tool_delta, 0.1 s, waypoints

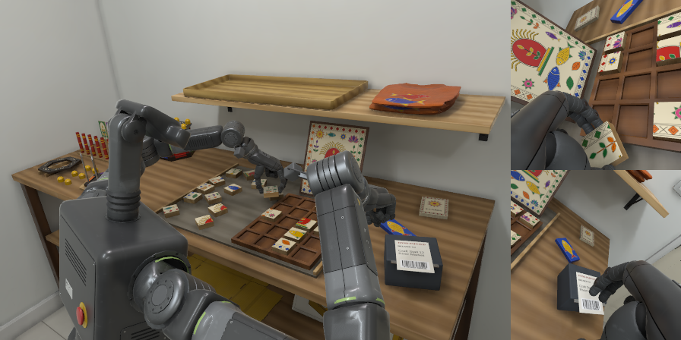R 181 441 666, 11 99 13, 65 -17 74, 54, tips 15 12 124, 24 81 126, 6 82 125, -10 40 66, -22 39 59. L 2 579 1154, 0 100 0, -100 0 -2, 44, tips 15 -17 124, 24 -75 125, 7 -75 125, -10 -40 59, -21 -40 53. Base. Camera 1450, -3 40 92, 100 9 0

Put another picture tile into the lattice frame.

R501500499500500501499t500500500i500500500m500499500r500500500l501499500 L576414500501500536485t501488498i500506499m500506499r500499497l500499498 B501500500
